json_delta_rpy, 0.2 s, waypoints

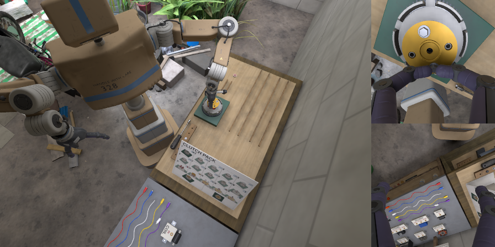R 340 -227 1274, 0 0 -100, 0 100 0, 126, tips 0 -74 146, 0 74 147. L 282 405 956, 0 0 -100, 89 -45 0, 4, tips 0 12 130, 0 -9 131. Base. Camera 715 34 1961, -35 16 -92, 49 87 -4

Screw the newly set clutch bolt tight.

{"right": {"position": {"x": -0.1, "y": -0.3, "z": 0.0}}, "left": {"position": {"x": 0.7, "y": -1.2, "z": -0.8}, "rotation": {"roll": -0.1, "pitch": 0.0, "yaw": -30.5}, "grip": 0.00, "thumb": {"thumb_x": 0.0, "thumb_y": -9.6, "thumb_z": -6.2}, "index": {"index_x": 0.0, "index_y": 15.3, "index_z": -10.2}}}
